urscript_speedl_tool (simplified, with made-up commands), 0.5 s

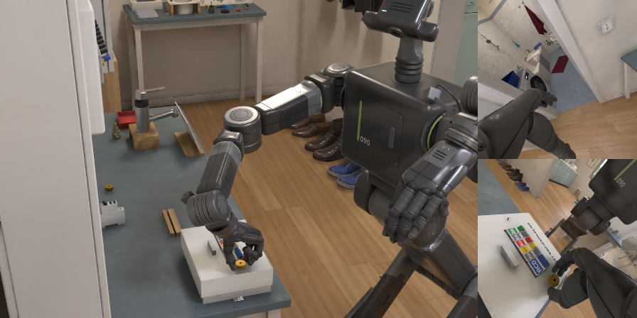R 11 898 1237, 1 100 -1, 77 0 63, 28, tips 15 25 124, 23 68 126, 6 68 125, -10 40 66, -21 39 59. L 289 544 863, 0 100 1, 85 0 52, 96, tips 15 12 123, 21 -106 124, 4 -106 125, -13 -107 122, -28 -104 102. Base. Camera 991, 0 45 89, 100 -1 0

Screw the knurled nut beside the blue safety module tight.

right: speedl(in_tool([0.001, 0.001, 0.005, -0.01, 0.00, -0.78]), a=5)
right: rq_move(242)
right: set_thumb([0.003, 0.027, -0.007])
right: set_index([-0.002, -0.015, -0.005])
right: set_middle([0.000, -0.014, -0.004])
right: set_ring([0.000, 0.000, -0.004])
right: set_little([0.002, 0.000, -0.001])
left: speedl(in_tool([0.001, 0.000, 0.000, 0.00, 0.00, 0.00]), a=5)
left: rq_move(0)
left: set_thumb([0.000, 0.000, 0.000])
left: set_index([0.000, 0.000, 0.000])
left: set_middle([0.000, 0.000, 0.000])
left: set_ring([0.000, 0.000, 0.000])
left: set_little([0.000, 0.000, 0.000])
set_base([0.000, 0.000, 0.000])
